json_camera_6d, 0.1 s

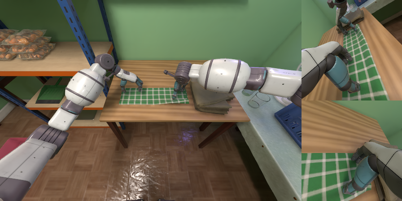R 196 -56 790, -10 72 69, 57 -53 63, 94, tips 21 1 154, 30 115 155, 6 116 155. L -132 -74 759, 0 62 79, -98 17 -14, 84, tips 21 -6 153, 30 -110 155, 6 -110 154. Base. Head 0 52. Camera 1385, 0 -62 -78
{"right": {"position": [0.196, -0.056, 0.790], "rotation": [-0.819, -0.451, 0.354, 0.565, -0.529, 0.633], "gripper": 0.094, "thumb": [0.021, 0.001, 0.154], "index": [0.030, 0.115, 0.155], "middle": [0.006, 0.116, 0.155]}, "left": {"position": [-0.132, -0.074, 0.759], "rotation": [0.215, 0.768, -0.603, -0.977, 0.167, -0.136], "gripper": 0.084, "thumb": [0.021, -0.006, 0.153], "index": [0.030, -0.110, 0.155], "middle": [0.006, -0.110, 0.154]}, "base": [0.000, 0.000, 0.000], "head": [0.001, 0.899]}

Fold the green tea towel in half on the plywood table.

{"right": {"position": [0.198, -0.054, 0.788], "rotation": [-0.819, -0.451, 0.355, 0.565, -0.528, 0.634], "gripper": 0.094, "thumb": [0.021, 0.001, 0.154], "index": [0.030, 0.115, 0.155], "middle": [0.006, 0.116, 0.155]}, "left": {"position": [-0.132, -0.074, 0.759], "rotation": [0.215, 0.768, -0.603, -0.977, 0.167, -0.136], "gripper": 0.084, "thumb": [0.021, -0.006, 0.153], "index": [0.030, -0.109, 0.155], "middle": [0.006, -0.109, 0.155]}, "base": [0.000, 0.000, 0.000], "head": [0.000, 0.899]}
